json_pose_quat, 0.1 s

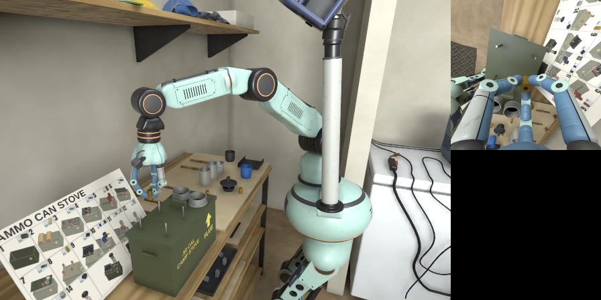R 392 531 281, 2 8 -100, 98 -22 1, 12, tips 0 -14 146, 12 6 146, -12 7 147. Base. Camera -65 1107 659, 35 -87 -34, -93 -37 0
{"arm": {"position": [0.392, 0.531, 0.281], "rotation": [0.024, -0.779, -0.625, -0.034], "gripper": 0.012, "thumb": [0.000, -0.014, 0.146], "index": [0.012, 0.006, 0.146], "middle": [-0.012, 0.007, 0.147]}, "base": [0.000, 0.000, 0.000]}

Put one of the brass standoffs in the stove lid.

{"arm": {"position": [0.400, 0.562, 0.267], "rotation": [0.026, -0.790, -0.611, -0.040], "gripper": 0.000, "thumb": [0.000, -0.005, 0.141], "index": [0.000, 0.000, 0.139], "middle": [0.002, -0.002, 0.138]}}
